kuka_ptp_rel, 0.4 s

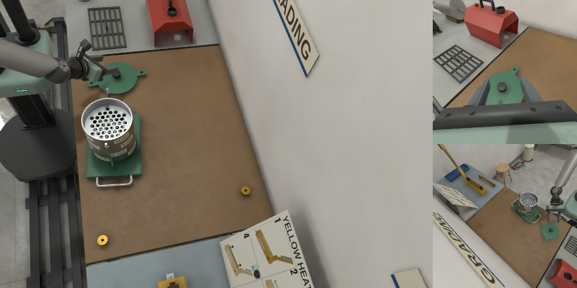R joints 2 39 63 132 52 24 54, 154 425 143, -52 62 -59, 76 65 0, 60. Torso joints 505. Base. Camera 1002 479 1149, -42 22 -88, 23 96 13

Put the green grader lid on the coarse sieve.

PTP_REL {A1 -6.43, A2 10.81, A3 -4.50, A4 -0.60, A5 -2.15, A6 -6.82, A7 -6.54}
